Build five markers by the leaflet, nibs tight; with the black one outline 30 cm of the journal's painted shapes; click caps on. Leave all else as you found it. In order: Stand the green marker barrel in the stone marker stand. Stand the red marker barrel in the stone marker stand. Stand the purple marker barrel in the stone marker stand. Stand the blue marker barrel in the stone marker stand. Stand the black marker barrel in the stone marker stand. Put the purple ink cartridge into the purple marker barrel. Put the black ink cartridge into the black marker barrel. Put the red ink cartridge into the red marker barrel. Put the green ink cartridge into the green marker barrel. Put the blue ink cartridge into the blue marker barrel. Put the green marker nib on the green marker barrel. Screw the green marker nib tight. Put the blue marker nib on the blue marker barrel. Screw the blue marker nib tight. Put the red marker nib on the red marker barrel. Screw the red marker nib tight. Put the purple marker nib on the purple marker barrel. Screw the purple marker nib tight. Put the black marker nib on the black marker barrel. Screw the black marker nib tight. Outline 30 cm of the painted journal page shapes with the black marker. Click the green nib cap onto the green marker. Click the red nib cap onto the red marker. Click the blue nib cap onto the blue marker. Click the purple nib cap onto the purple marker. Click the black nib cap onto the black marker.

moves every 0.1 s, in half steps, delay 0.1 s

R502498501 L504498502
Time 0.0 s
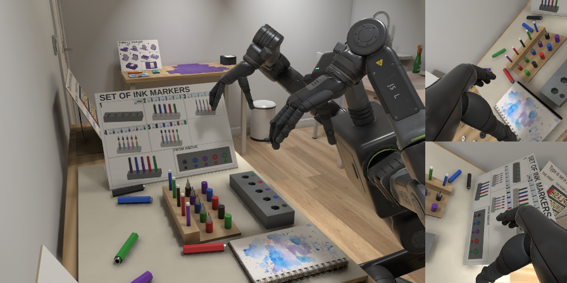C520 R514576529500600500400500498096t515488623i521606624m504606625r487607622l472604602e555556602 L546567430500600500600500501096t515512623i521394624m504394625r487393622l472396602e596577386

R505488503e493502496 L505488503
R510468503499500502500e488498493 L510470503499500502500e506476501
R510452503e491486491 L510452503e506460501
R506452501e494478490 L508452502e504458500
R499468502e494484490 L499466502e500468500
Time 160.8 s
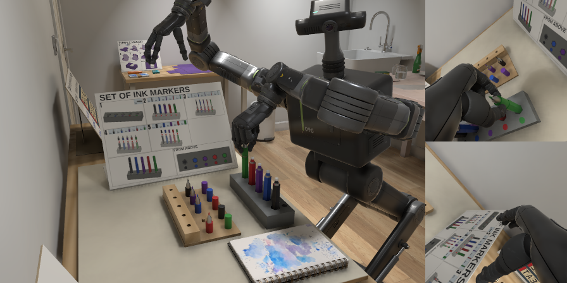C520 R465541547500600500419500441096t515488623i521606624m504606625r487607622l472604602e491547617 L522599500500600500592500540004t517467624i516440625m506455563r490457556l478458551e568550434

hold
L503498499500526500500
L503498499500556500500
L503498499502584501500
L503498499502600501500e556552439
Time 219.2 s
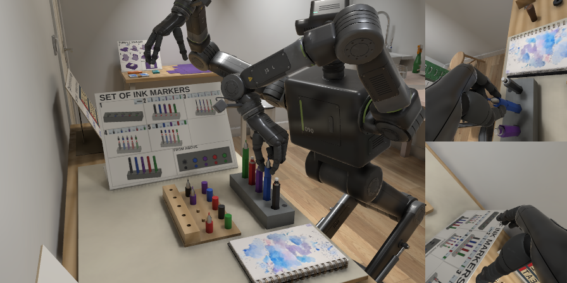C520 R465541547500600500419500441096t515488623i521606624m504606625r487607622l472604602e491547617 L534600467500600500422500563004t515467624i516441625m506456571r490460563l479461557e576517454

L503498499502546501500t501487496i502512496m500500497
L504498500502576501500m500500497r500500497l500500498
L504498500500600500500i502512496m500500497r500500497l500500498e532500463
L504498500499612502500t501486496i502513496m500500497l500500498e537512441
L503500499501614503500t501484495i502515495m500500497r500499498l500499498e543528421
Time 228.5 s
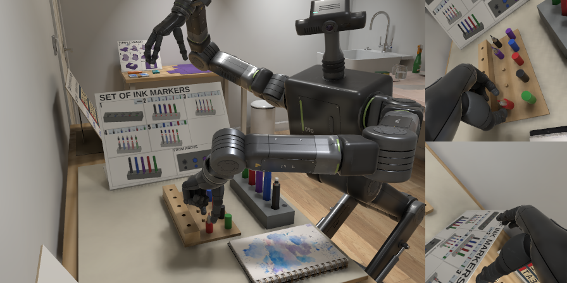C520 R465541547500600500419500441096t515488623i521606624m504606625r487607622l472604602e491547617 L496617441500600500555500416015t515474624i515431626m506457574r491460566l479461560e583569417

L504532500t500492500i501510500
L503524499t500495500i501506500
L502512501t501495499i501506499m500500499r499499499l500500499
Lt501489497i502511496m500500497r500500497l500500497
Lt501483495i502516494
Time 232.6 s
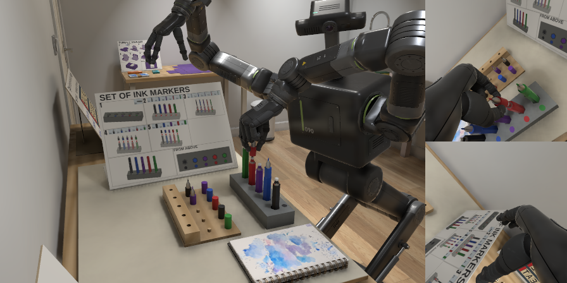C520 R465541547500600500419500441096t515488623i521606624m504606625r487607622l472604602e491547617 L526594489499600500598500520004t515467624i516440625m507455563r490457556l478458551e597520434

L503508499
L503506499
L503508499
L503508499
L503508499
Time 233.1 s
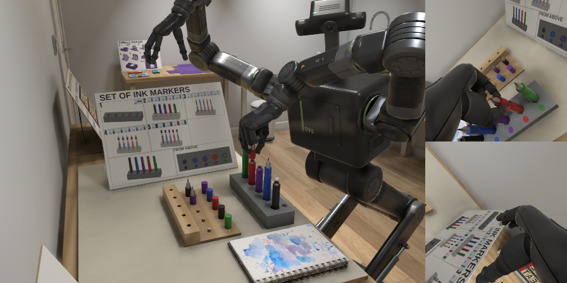C520 R465541547500600500419500441096t515488623i521606624m504606625r487607622l472604602e491547617 L526596489499600500598501520004t515467624i516440625m507455563r490457556l478458551e596521434

L503508499
L503508499
hold
L503500499t503484495
hold
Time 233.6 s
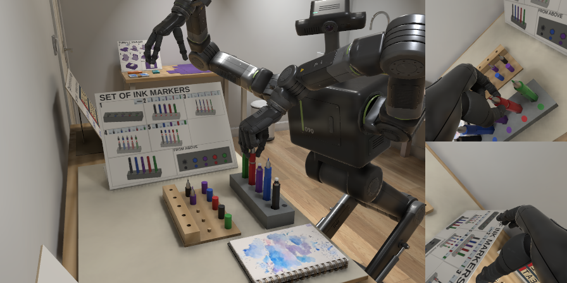C520 R465541547500600500419500441096t515488623i521606624m504606625r487607622l472604602e491547617 L526598489500600500598500520004t515467624i516440625m507455563r490457556l478458551e594522433

L503500499
hold
L503500499500504500500
L502498501500524500500e511510483
L503498499499548502500
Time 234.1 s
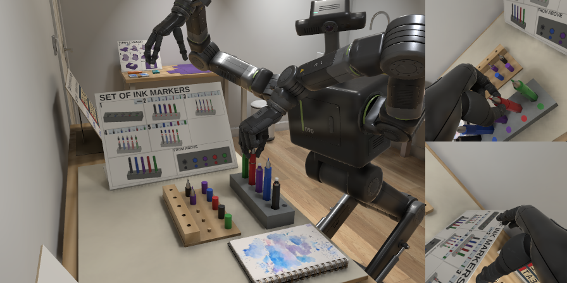C520 R465541547500600500419500441096t515488623i521606624m504606625r487607622l472604602e491547617 L526599489500600500598500519002t516465624i516440625m507455563r490457556l478458551e594522433

L503498499499568502500
L503498499502580501500
L503498499502584501500
L503498499500584500500e498594446
L502496501499584502500e478620449
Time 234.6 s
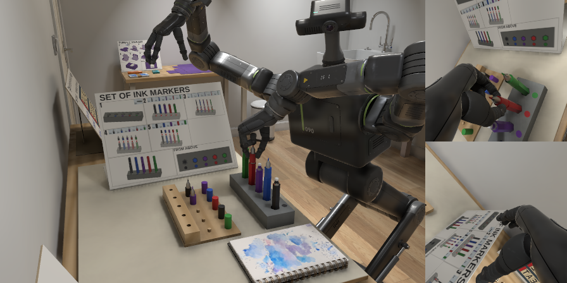C520 R465541547500600500419500441096t515488623i521606624m504606625r487607622l472604602e491547617 L526599489500600500593500463003t516466624i516439625m507455563r490457556l478458551e600534422

L500498500499590502500t500485495i503516495e458642461
L501498498500596500500
L504500497500602500500
L504498500499606502500
L504500502499608502500
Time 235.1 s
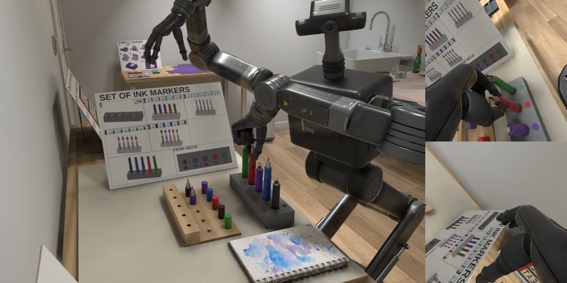C520 R464541547500600500419500441096t515488623i521606624m504606625r487607622l472604602e491547617 L526598489500600500539500408003t516466624i516439625m507455563r490457556l478458551e590561415

L502500501500608500500
L502500501498608499500e416512557
L503498499497608501500e422492562
L503498499497608501500e428484565
L503500499497606501500e438460567
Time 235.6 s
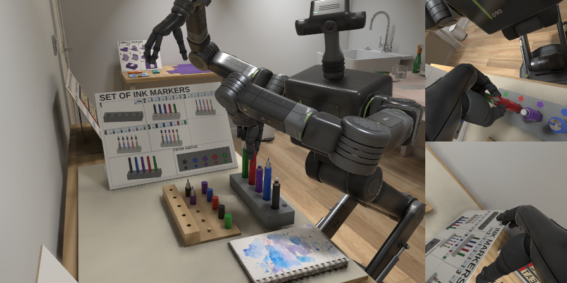C520 R464541547500600500419500441096t515488623i521606624m504606625r487607622l472604602e491547617 L526599489499600501449500414003t515466624i516439625m507455563r490457556l478458551e571567426

L502500501497606501500e451430569
L503498499497608501500e465404572
L503498499497606501500e473408574
L501498498497604501500e482418570
L503498499497594501500e493436555
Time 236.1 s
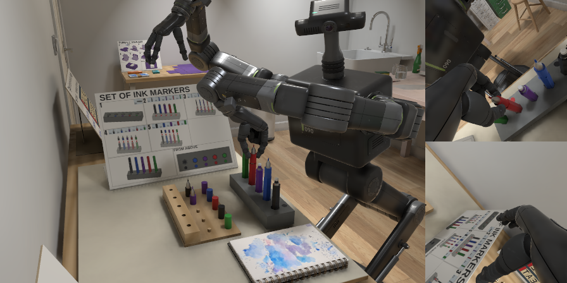C520 R465541547500600500419500441096t515488623i521606624m504606625r487607622l472604602e491547617 L526599489499600500401499490003t515466624i516439625m507455563r490457556l478458551e560551443

L503498499500576500500t501487495i501514495e497452542
L503498499500548500500t500495498i500506498
Lt500501500i501500500
L503498499t500501500i501499500
Lt500501500i500498500
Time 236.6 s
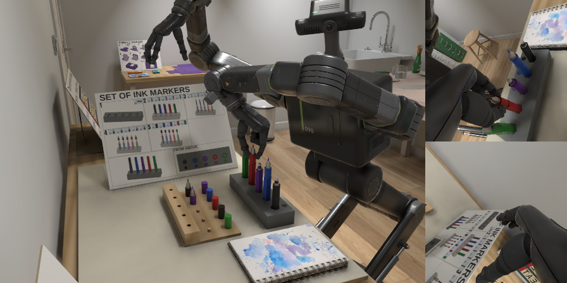C520 R465541547500600500419500441096t515488623i521606624m504606625r487607622l472604602e491547617 L526599489500600500410500543005t515467624i516439625m507455563r490457556l478458551e559541451

L503498499500480500500t500501500i500498500
L503498499500454500500t500503500i500496500
L503500499502424501500i500497500e511502481
L503500499502404501500m500501502r500501502l500501501
L503496499502392501500i499500500m500501506r500500504l501502503
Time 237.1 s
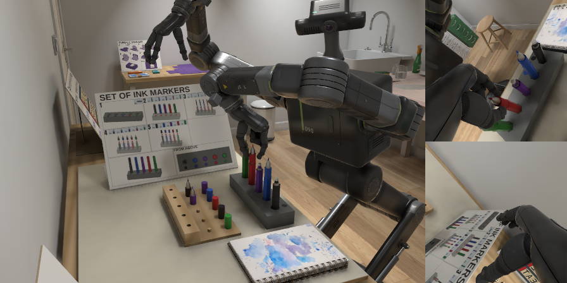C520 R465541547500600500419500441096t515488623i521606624m504606625r487607622l472604602e491547617 L526599489499600500401499516010t515470624i516434626m507455563r490457556l478458551e560541449

L503496499502390501500t500501500i499500500m500502507r500501504l501502506
Re498502499 L503498499502390501500m499501507r500502506l501502504e543536426
L503498499503390499500m499500502r500502505l500500502e552556414
L503498499503388499500m500500502r500501504l500500502
L503498499502390501500m500500502l500500502
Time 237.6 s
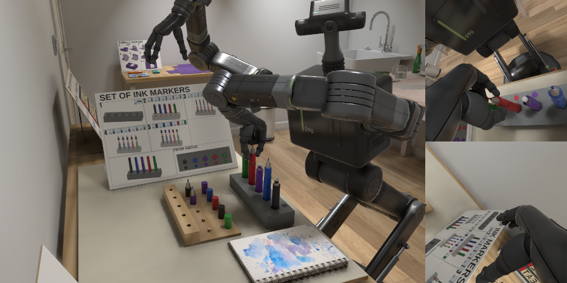C520 R465541547500600500419500441096t515488623i521606624m504606625r487607622l472604602e491547616 L526599489499600500429499429011t515472624i515434626m506457571r490460563l479461556e570547433

L504498500502390501500m500500502r500500502e584480446
L504498500502390501500m500500502l500500502
L504498500501390503500m500499502e589446476
L503498499501390503500
L503496499501392503500e574400527
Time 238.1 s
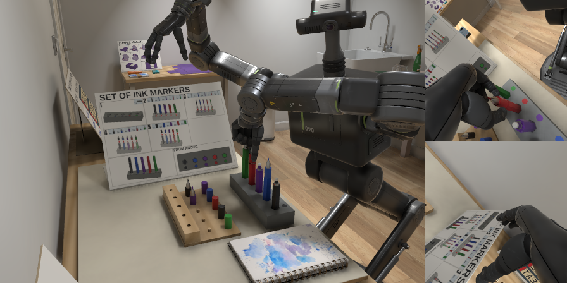C520 R465541547500600500419500441096t515488623i521606624m504606625r487607622l472604602e491547617 L526599489500600499518499402011t515472624i515434626m506457573r490460566l478461559e590542421

L504496502501396503500e563370569
Re504496502 L504498502501416503500
L504498500501444503500
L503498499500460500500
L504498497500466500500
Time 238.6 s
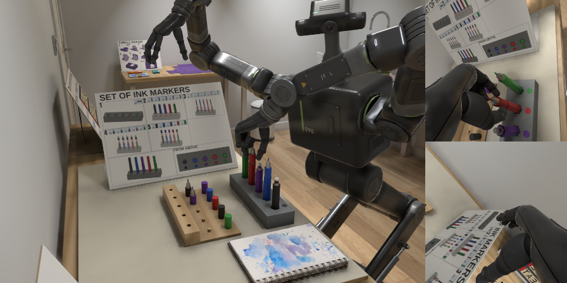C520 R465541547500600500419500441096t515488623i521606624m504606625r487607622l472604602e491547617 L526599489499600500582501443011t515472624i515434626m506457574r490460566l478461559e603516436

L503498499500468500500
L503498499499470502500
L504498500498468499500e501464564
L504498500498466499500e500484530
L503498499500464500500e497496510
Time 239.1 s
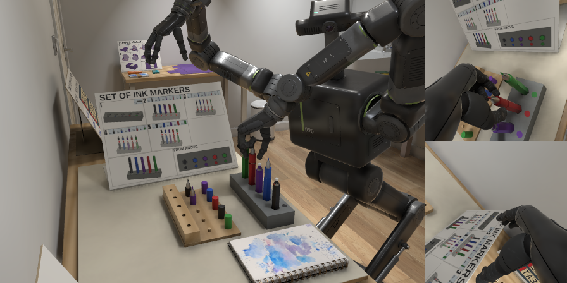C520 R465541547500600500419500441096t515488623i521606624m504606625r487607622l472604602e491547617 L526599489500600500595500469011t515472624i515434626m506457574r490460566l478461559e605503454

L501498498502462501500e495498509
L501498498501462503500e493496512
L502498501499462502500e492496514
L502498501500458500500e486498513
L503498499500434500500e470506509
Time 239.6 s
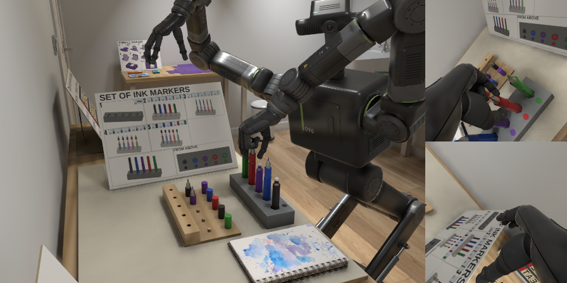C520 R465541547500600500419500441096t515488623i521606624m504606625r487607622l472604602e491547617 L526599489499600500600501500011t515472624i515434626m506457574r490460566l478461559e604502457

L503498499502408501500e446514507
L501498498502394501500e425526504
L502498501500390500500e405540503
L502500501501388498500e395556500
L504500502501388498500e395568497
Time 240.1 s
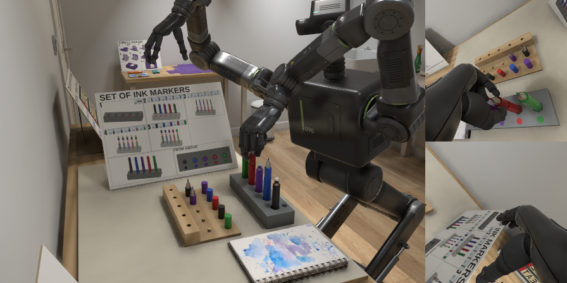C520 R465541547500600500419500441096t515488623i521606624m504606625r487607622l472604602e491547617 L526599489499600500573501569011t515472624i515434626m506457574r490460566l478461559e590507458

L504502500501390498500e410560510
L504500500501390498500e421562511
L504500500501388498500e423578494
L504500500501390498500e433578488
L504502500501408498500e474512531
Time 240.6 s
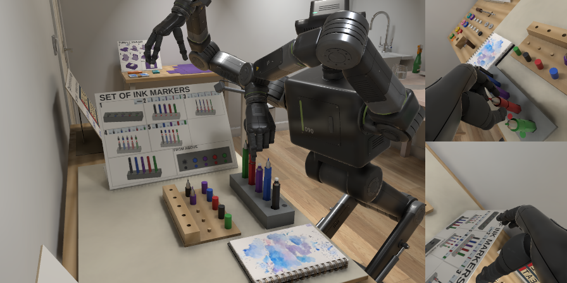C520 R465541547500600500419500441096t515488623i521606624m504606625r487607622l472604602e491547617 L526599489499600500485500599011t515472624i515434626m506457574r490460566l478461559e568523458

L504500500501428498500t500499501i500503500e509452576
L504496502500456500500t500496501i500505500e515450568
Lt500496500i500506500
L502500496t500494500i500506500
Lt500498499i500502499
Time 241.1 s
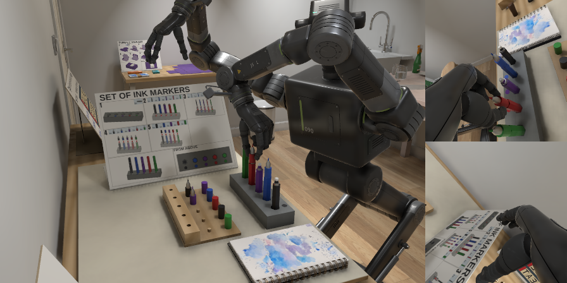C520 R465541547500600499419500441096t515488623i521606624m504606625r487607622l472604602e491547617 L526599490500600500436500577007t515469625i515438626m506457574r490460566l478461559e567520467

Lt500492498i501507498m500500499r500500499l501500499
Lt501486495i502513495m500500497r500500497l501500497
L504498502t502482494i503517494
Li503516494m500500497r500500497
Li503516494m500500497r500500497l501500498
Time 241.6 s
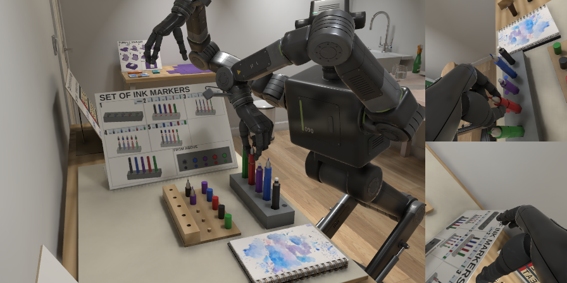C520 R465541547500600500419500441096t515488623i521606624m504606625r487607622l472604602e491547617 L526599489500600500437500577003t515467624i516440625m506456572r490460564l479461557e567520467

L503498499500510500500m500500497l501500498
L503498499500534500500m500500497r500500497l500500498e495518472
L503498499500560500500m500500497r500500497l500500498e489540441
L503498499501586503500e496542429
L501498498501602503500m500500497r500499497l500499498e520506452
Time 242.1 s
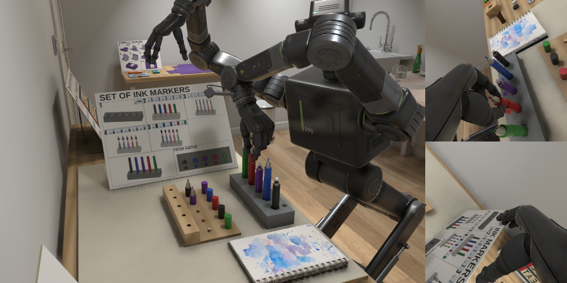C520 R465541547500600500419500441096t515488623i521606624m504606625r487607622l472604602e491547617 L526599489500600500455500589003t515466624i516440625m507456568r491460560l479461554e566523461

L502498501499608502500
L504498502497610501500m500500497
L504498502500610500500m500499498r499499499l500499499
L503498499500610500500
L504498497500610500500
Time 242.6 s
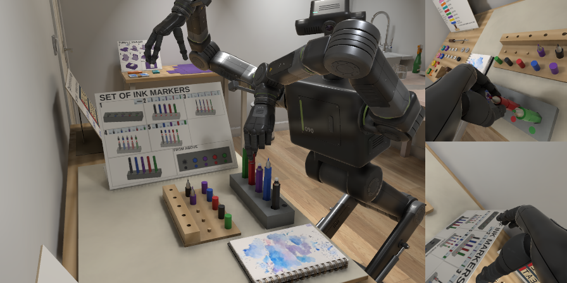C520 R465541547500600500419500441096t515488623i521606624m504606625r487607622l472604602e491547617 L526599489500600500544500590003t515467624i516440625m507456564r490459557l479459552e574525447

L503498499499610502500m500500499r500498499l500499499
L504498500500610500500
L504498500500608500500e569562417
L503500499500604500500
L503498499502600501500
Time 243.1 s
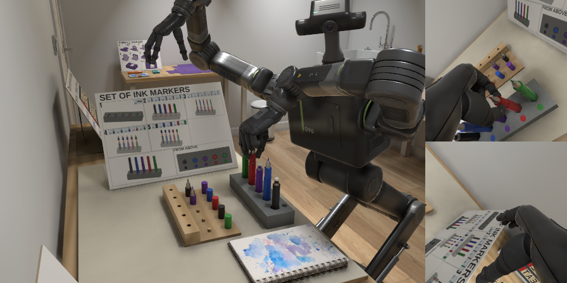C520 R465541547500600500419500441096t515488623i521606624m504606625r487607622l472604602e491547617 L526599489500600499599500516004t515467624i516440625m507455563r490457556l478458551e589537425

L501498498502596501500e537560458
L501498498502590501500
L501498498501588498500e496568477
L503500499501590498500
L501500498500596500500
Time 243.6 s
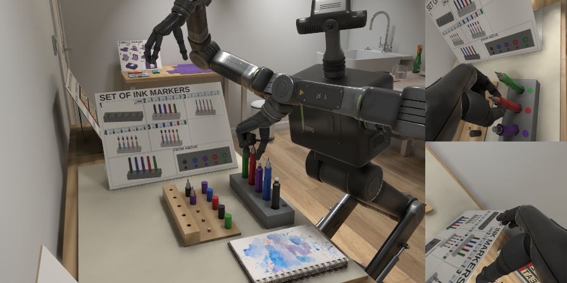C520 R465541547500600500419500441096t515488623i521606624m504606625r487607622l472604602e491547617 L526599489499600499579500438003t515466624i516440625m507455563r490457556l478458551e596552415

L502498501500602500500
L504498502500608500500e431546526
L504498502500610500500
L503498499499610502500
L501500498499610502500e416514557
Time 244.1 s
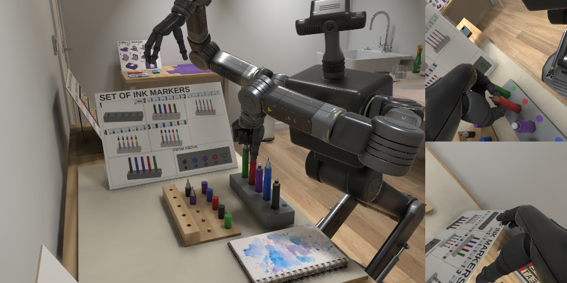C520 R465541547500600500419500441096t515488623i521606624m504606625r487607622l472604602e491547617 L526599489499600500501500400003t515467624i516440625m507455563r490457556l478458551e582566418

L501500498497610501500
L503500499497610501500e427478567
L503498499497612501500e439448569
L503498499497612501500e452418572
L502498501497610501500e463406576
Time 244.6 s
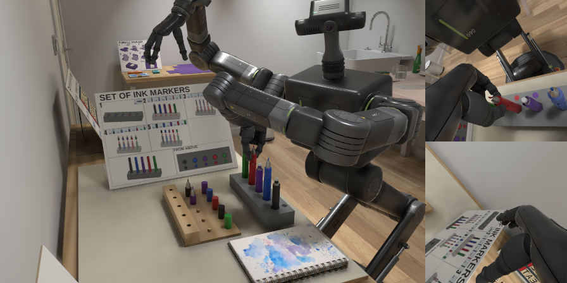C520 R464541547500600500419500441096t515488623i521606624m504606625r487607622l472604602e491547617 L526599489499600501419500442003t515466624i516440625m507455563r490457556l478458551e564564433

L503498499497610501500e475406575
L503498499497606501500e486418567
L503498499497590501500t503484494e493438555
L503498499500566500500t502489497i501510497e499458536
L503498499500536500500t500497499i500503499
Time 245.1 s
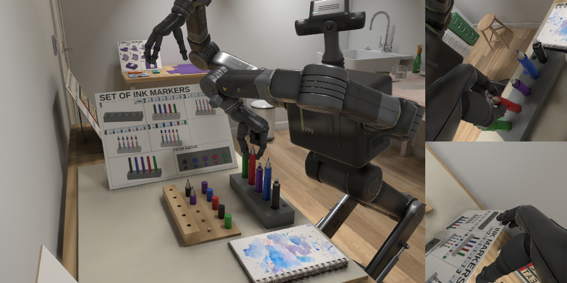C520 R465541547500600500419500441096t515488623i521606624m504606625r487607622l472604602e491547617 L526599489499600500404499528003t516466624i516440625m507455563r490457556l478458551e559543449

L503498499500514500500t499501500i500499500
Lt499502500
L501498498500492500500t499502500i500498500
L503498499499468502500t499502500i500498500
L503498499501442503500t499503500i500497500
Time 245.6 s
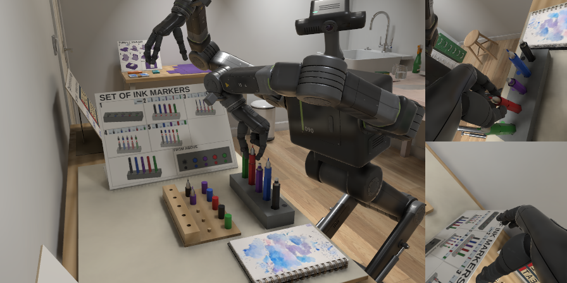C520 R465541547500600500419500441096t515488623i521606624m504606625r487607622l472604602e491547617 L526599489500600500409500542007t516469624i516438625m507455563r490457556l478458551e559541451

L503498499502416501500m500500502r500501502l500501501e513508473
L503498499502398501500m500501506r500502504l500502504
L503498499502392501500i499499500m500502507r500503505l501503504
L503498499503390499500i499499500m500501506r500501506l501501505e538524434
L503498499503390499500m500499504e546538425
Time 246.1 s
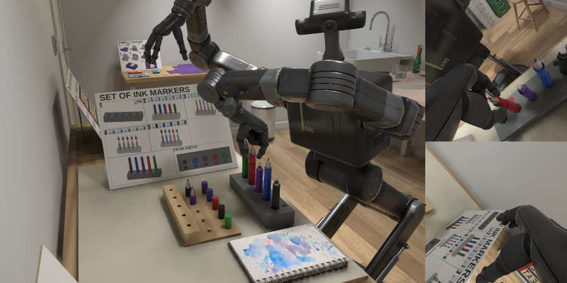C520 R465541547500600500419500441096t515488623i521606624m504606625r487607622l472604602e491547617 L526599489499600499404499471011t515472624i516435625m507457568r490459559l478460554e563543443

L504498500503390499500m499499504r500500504l500500502e555544421
L504496500502390501500m500500502l500500502
L504496500502390501500m500500502r500500502
L503496499501390503500m500500502l500500502
L503498499501390503500r500500501e588462464
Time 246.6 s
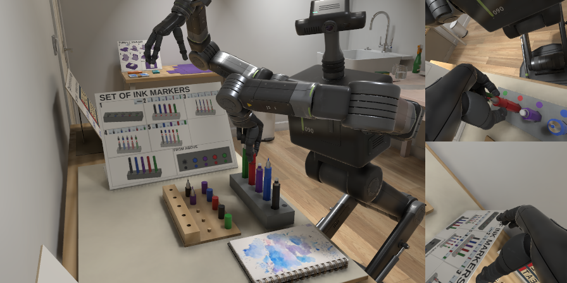C520 R465541547500600500419500441096t515488623i521606624m504606625r487607622l472604602e491547617 L526599489500600499468499405011t515472624i515434625m507457572r490460565l478461558e579548425

L503498499501390503500e587438484
L503496499501392503500e580414508
L504494502501396503500
L505498503501402503500e554372573
L504498502501424503500
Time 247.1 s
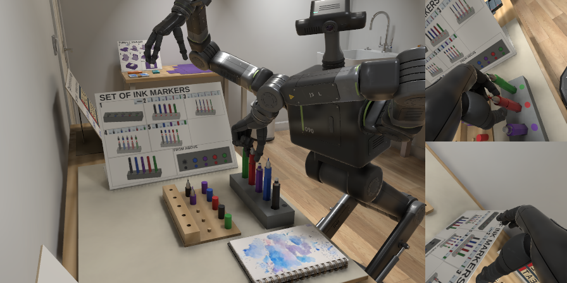C520 R465541547500600500419500441096t515488623i521606624m504606625r487607622l472604602e491547617 L526599489500600499559499419011t515472624i515434625m506457574r490460566l478461559e599531424

L503496499501446503500
L503498499502458501500e513422589
L503498499500462500500
L504498497500462500500e506438601
L505498498498462499500e504460571
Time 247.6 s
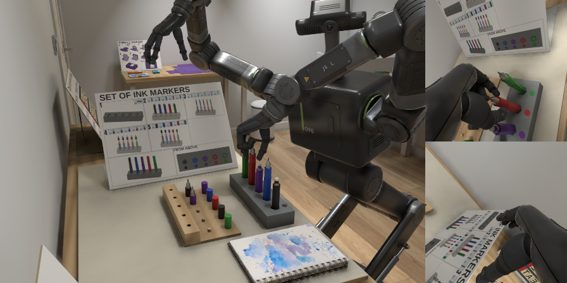C520 R465541547500600500419500441096t515488623i521606624m504606625r487607622l472604602e491547617 L526599489500600501591501458011t515472624i515434625m506457574r490460566l478461559e604508446

L504498500498464499500e501484532
L503498499500464500500e498494512
L501498498501464503500e494496511
L501496498501464503500e493496512
L502498501500464500500e491498513
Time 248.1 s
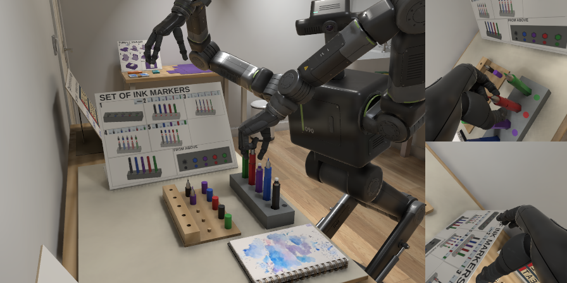C520 R465541547500600500419500441096t515488623i521606624m504606625r487607622l472604602e491547617 L526599489500600500599500488011t515472624i515434625m506457574r490460566l478461559e604502456

L502498501500460500500e487500511
L502498501500436500500e470506509
L502498501502410501500e447516505
L502498501502394501500e423528503
L503498499500388500500e406540501
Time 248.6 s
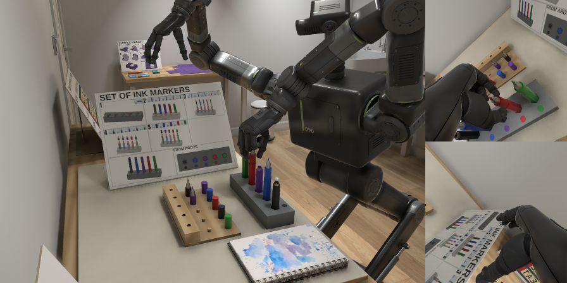C520 R465541547500600500419500441096t515488623i521606624m504606625r487607622l472604602e491547617 L526599489499600500593501536011t515472624i515434625m506457574r490460566l478461559e599503458

L503498499501388498500e398554499
L503500499501390498500e395568495
L504500500501388498500e409562512
L504500500501390498500e420562513
L504500502501388498500e422578496
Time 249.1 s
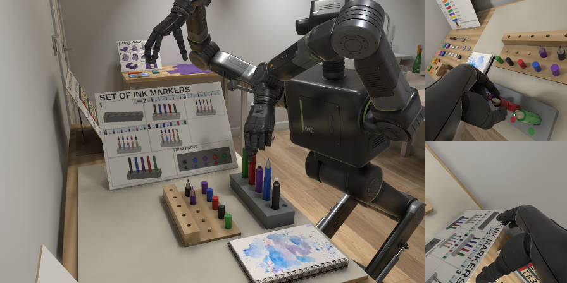C520 R464541547500600500419500441096t515488623i521606624m504606625r487607622l472604602e491547617 L526599489499600500523500597011t515472624i515434625m506457574r490460566l478461559e576516458

L504500500501392498500e435576489
L504502500501408498500e474512531
L503500499501428498500t500498500i500503500e508452573
L502496501500458500500t500496500i500505500e516450566
Lt500496500
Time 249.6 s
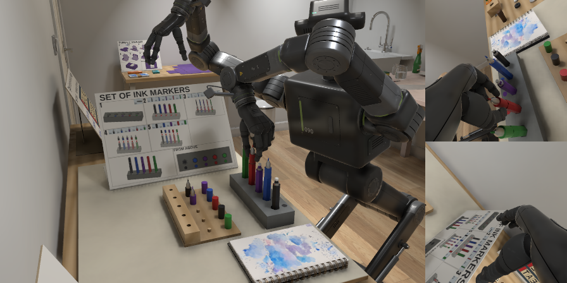C520 R464541546500600500419500441096t515488623i521606624m504606625r487607622l472604602e491547617 L526599489500600500443500582011t515472624i515434625m506457574r490460566l478461559e566522464

Lt500496500i501506500
Lt500499500i500501500
Lt500495499i501506498m500500499
Lt501489497i502511496m500500497r500500497l501500498
L504498502499500502500t501485495i502515495
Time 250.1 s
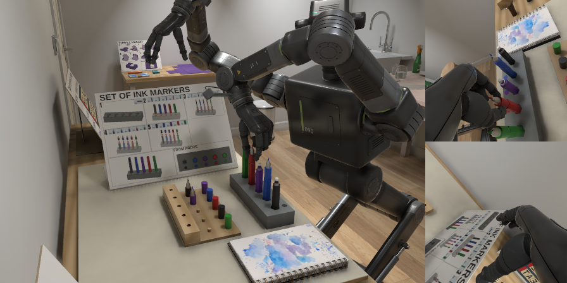C520 R465541546500600500419500441096t515488623i521606624m504606625r487607622l472604602e491547617 L526599489500600500437500578006t515469625i515439626m506456574r490460566l478461559e567520467

Li502514495m500500497l501499497
Lt501485495i502515495m500500497r500500497
L503498499500514500500t500493498i501507498m500500497l501500498e497506489
L503498499500538500500m500500497r500500497l500500498e492522464
L504498497500568500500m500500497r500500497l500500498e487546436
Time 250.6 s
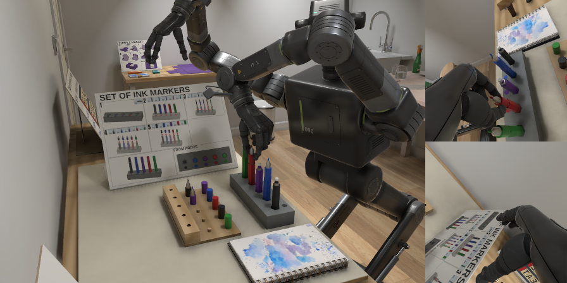C520 R465541547500600500419500441096t515488623i521606624m504606625r487607622l472604602e491547617 L526599489499600500439500579004t515467624i516440625m506456570r490460562l479460556e567520467

L503498499500590500500m500500497l500500498
L501498498500604500500i501508498m500500497r500499497l500499498e524500456
L502498501499608502500t501490497i502510497m500500497l500499498
L504498502499610502500t501488496i502512496
L504498500500610500500t501487496i502513495m500499498r499499499l500499499
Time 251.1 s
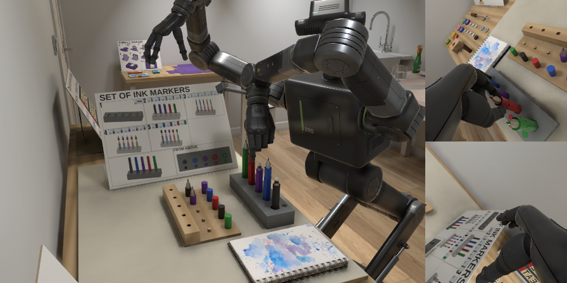C520 R465541547500600500419500441096t515488623i521606624m504606625r487607622l472604602e491547617 L526599489500600500511500599004t515468624i516440625m507456565r490459558l479459552e570524453

L503498499500610500500t501485496i502515495l500499499
L503498499500610500500t502484495i503516494r499499499
L503498499499610502500m500500499r500499499
L503498499499608502500
L503498499500608500500e568564418
